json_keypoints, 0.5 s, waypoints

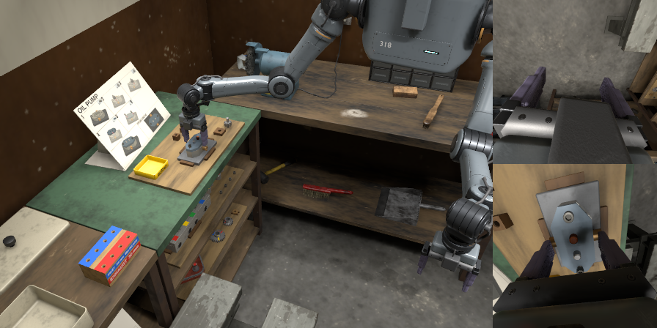R 312 -702 76, 0 0 -100, -13 99 0, 74. L 579 276 162, 0 0 -100, 0 -100 0, 94. Base. Camera 1337 219 1044, -65 -43 -63, -52 85 -5
{"right": {"points": [312.7, -702.2, 196.0, 318.5, -749.0, 75.9, 306.0, -655.4, 76.0]}, "left": {"points": [578.9, 276.0, 282.1, 578.9, 219.0, 162.1, 578.9, 333.0, 162.1]}, "base": [0.0, 0.0, 0.000]}

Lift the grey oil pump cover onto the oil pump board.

{"right": {"points": [312.7, -701.7, 195.7, 316.9, -734.9, 75.7, 307.8, -668.3, 75.8]}, "left": {"points": [579.0, 275.6, 282.2, 579.1, 218.6, 162.2, 579.1, 332.6, 162.2]}, "base": [0.1, 0.0, 0.000]}
